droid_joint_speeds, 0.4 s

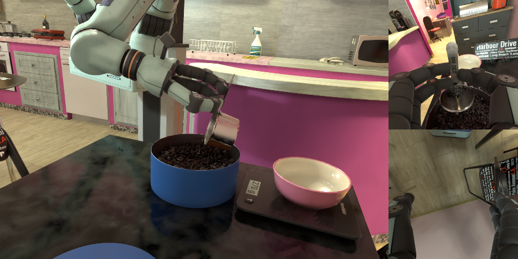R joints -31 57 -6 65 -37 81 -79, 659 62 977, 0 0 -100, 0 100 0, 152, tips 0 -92 177, 15 90 178, -15 90 178. L joints 57 42 27 104 124 -127 99, 319 749 950, -57 77 -30, 82 55 -16, 8, tips 0 18 160, 15 -14 160, -15 -12 160. Torso joints 507. Camera 760 1061 1074, -71 -62 -33, -67 74 6

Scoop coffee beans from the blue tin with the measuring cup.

[0.00, 0.00, 0.00, 0.00, 0.00, 0.00, 0.00, 0.00, 0.000, 0.000, 0.000, 0.000, 0.000, 0.000, 0.000, 0.000, 0.000, -0.41, 0.19, -0.52, -0.23, 0.45, -0.30, 0.66, 1.00, 0.000, 0.000, 0.000, 0.000, 0.000, 0.000, 0.000, 0.000, 0.000, 0.000]
